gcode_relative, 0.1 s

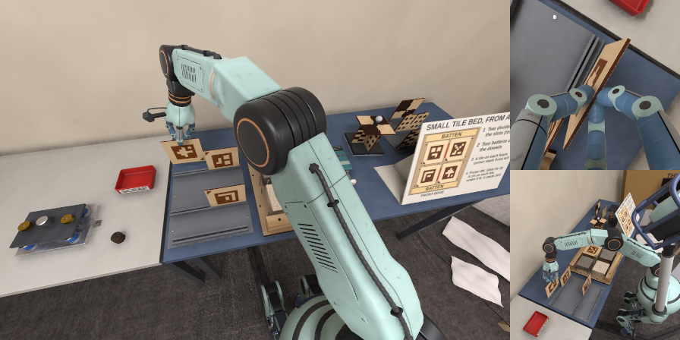R 557 351 186, 1 29 -96, 100 -2 1, 1, tips 0 -9 147, 6 5 146, -6 5 146. Base. Head -12 53. Camera 49 196 626, 59 -12 -79, -20 -98 0

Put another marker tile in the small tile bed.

G91 G1 X4.7 Y-15.7 Z15.7 A0.9 B0.1 C-1.7 S1.0
